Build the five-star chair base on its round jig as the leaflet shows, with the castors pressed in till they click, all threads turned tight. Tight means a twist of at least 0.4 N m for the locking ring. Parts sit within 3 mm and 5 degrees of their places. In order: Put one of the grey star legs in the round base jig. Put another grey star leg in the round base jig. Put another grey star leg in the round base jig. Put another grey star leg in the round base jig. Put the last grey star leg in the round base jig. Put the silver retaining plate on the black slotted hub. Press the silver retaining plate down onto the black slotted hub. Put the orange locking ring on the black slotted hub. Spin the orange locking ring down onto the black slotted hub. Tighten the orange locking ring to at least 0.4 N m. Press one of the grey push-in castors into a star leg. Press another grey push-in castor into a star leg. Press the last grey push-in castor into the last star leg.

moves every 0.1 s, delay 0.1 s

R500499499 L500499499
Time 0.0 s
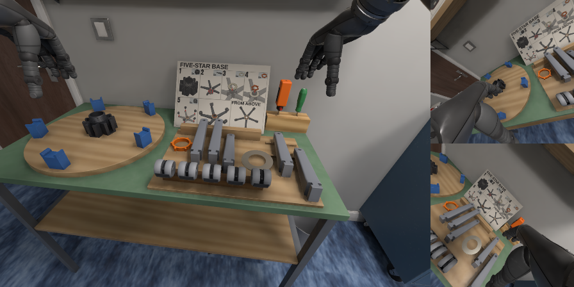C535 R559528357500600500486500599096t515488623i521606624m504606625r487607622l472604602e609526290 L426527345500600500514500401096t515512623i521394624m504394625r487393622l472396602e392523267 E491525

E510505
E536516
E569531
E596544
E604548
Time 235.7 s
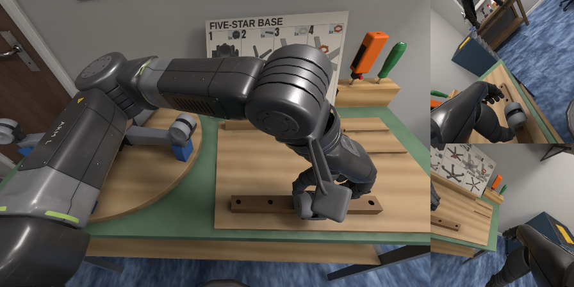C548 R609544257500600500537500593096t515488623i521606624m504606625r487607622l472604602e630546182 L545577292499600504400499504066t515494624i521413626m504413625r488412622l472410609e454543330 E522539

hold
hold
L498504499
L496511498
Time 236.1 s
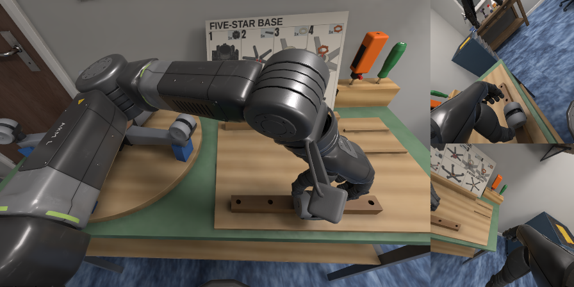C548 R609544257500600500537500593096t515488623i521606624m504606625r487607622l472604602e630546182 L545578292499600505400499504066t515494624i521413626m504413625r488412622l472410609e454544331 E522539

L496519498499500499500
L497523498
L498523499
L498520499
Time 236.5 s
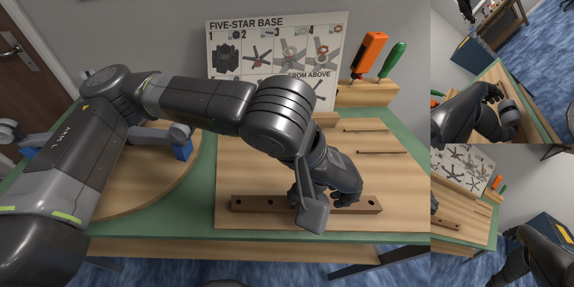C548 R609544257500600500537500593096t515488623i521606624m504606625r487607622l472604602e630546182 L544586291500600504400500504066t515494624i521413626m504413625r488412622l472410609e453549331 E522539

L499512500
hold
L499500500
hold
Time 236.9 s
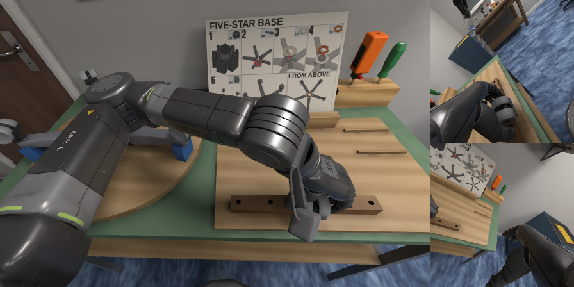C548 R609544257500600500537500593096t515488623i521606624m504606625r487607622l472604602e630546182 L544589291500600504400500504066t515494624i521413626m504413625r488412622l472410609e452551331 E522539

hold
Lt500495500i500502499m500504500r500503500l500503500
Lt500494500i500503499m500505500r500505500l500504500
Li500504500l500504500
Lt500495500i500506500m500505500r500505500l500504500
Lt500496500m500505500r500505500l500505500
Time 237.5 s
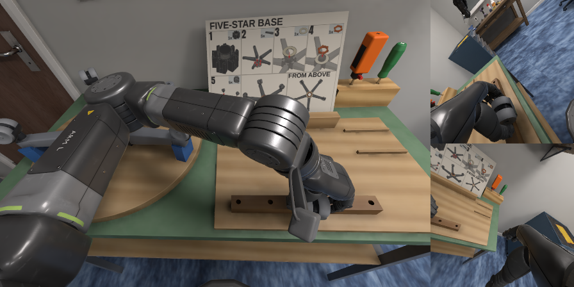C548 R609544257500600500537500593096t515488623i521606624m504606625r487607622l472604602e630546182 L544589291500600504400500504055t515488624i521417625m504418625r488417622l472416609e452552331 E522539

Lt500496500i500505500r500505500
Lt500496500i500505500m500504500r500505500l500504500
Lt500501500i500505500m500499500r500505500l500504500
Lt500498500i500501500m500500501l500504500
